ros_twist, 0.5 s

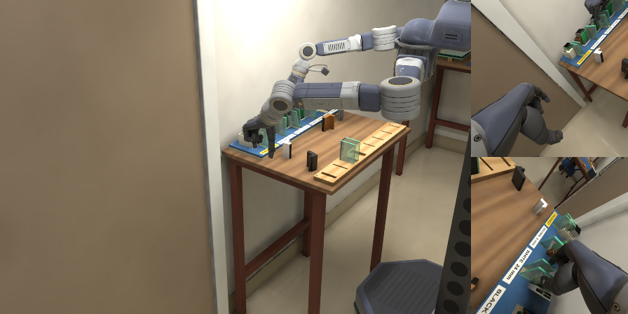R 607 71 94, 15 -19 -97, 0 98 -20, 10, tips 15 29 124, 15 63 125, 6 45 62, -10 42 56, -22 42 51. L 390 539 180, 0 0 -100, -96 26 0, 43, tips 15 -7 125, 15 -86 125, 6 -43 74, -10 -40 66, -21 -39 59. Base. Camera -464 1627 880, 59 -66 -46, -76 -65 -3

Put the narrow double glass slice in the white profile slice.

right_twist: {linear: {x: 0.000, y: -0.028, z: -0.003}, angular: {x: 0.34, y: 0.02, z: 0.03}}
right_gripper: {position: 0.000}
right_thumb: {thumb_x: 0.000, thumb_y: 0.000, thumb_z: 0.000}
right_index: {index_x: 0.000, index_y: 0.000, index_z: 0.000}
right_middle: {middle_x: 0.000, middle_y: 0.000, middle_z: 0.000}
right_ring: {ring_x: 0.000, ring_y: 0.000, ring_z: 0.000}
right_little: {little_x: 0.000, little_y: 0.000, little_z: 0.000}
left_twist: {linear: {x: 0.000, y: -0.001, z: 0.000}, angular: {x: 0.00, y: 0.00, z: 0.00}}
left_gripper: {position: 0.043}
left_thumb: {thumb_x: 0.000, thumb_y: 0.000, thumb_z: 0.000}
left_index: {index_x: 0.000, index_y: 0.000, index_z: 0.000}
left_middle: {middle_x: 0.000, middle_y: 0.000, middle_z: 0.000}
left_ring: {ring_x: 0.000, ring_y: 0.000, ring_z: 0.000}
left_little: {little_x: 0.000, little_y: 0.000, little_z: 0.000}
cmd_vel: {linear: {x: 0.000, y: 0.000}, angular: {z: 0.000}}
